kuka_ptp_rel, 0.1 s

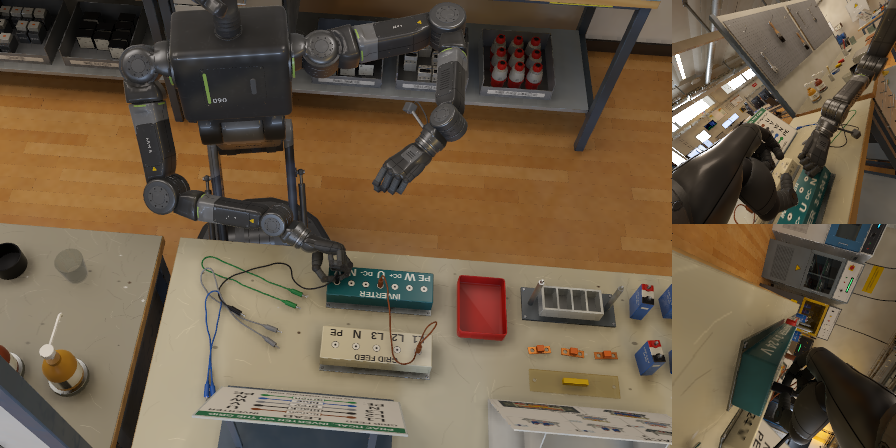R joints 44 -1 -71 80 8 -30 -40, 501 227 68, 89 22 -40, -24 97 1, 0, tips 16 36 105, 19 57 107, 6 45 63, -10 42 56, -22 42 51. L joints 67 102 -68 113 148 -48 -66, 356 351 252, 24 -35 -90, -52 74 -43, 10, tips 17 -29 106, 17 -65 108, 6 -43 74, -10 -40 66, -21 -39 60. Torso joints 370. Base. Camera 1349 125 1716, -53 6 -85, 9 100 1

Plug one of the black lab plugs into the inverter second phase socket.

R: PTP_REL {A1 0.15, A2 -0.03, A3 0.03, A4 0.29, A5 0.11, A6 -0.37, A7 0.02}
R: GRIP(0.0)
L: GRIP(10.8)
